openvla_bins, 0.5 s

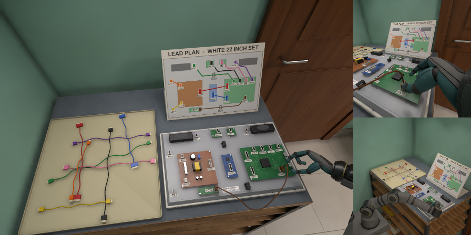R 398 165 716, -74 42 53, -16 -87 47, 15, tips 13 20 104, 12 58 105, 5 36 62. Base. Camera 1601, 0 -59 -81

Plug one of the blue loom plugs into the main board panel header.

139 109 103 128 128 128 47 128 128 128 128 128 128 128 128 128 128 128 128
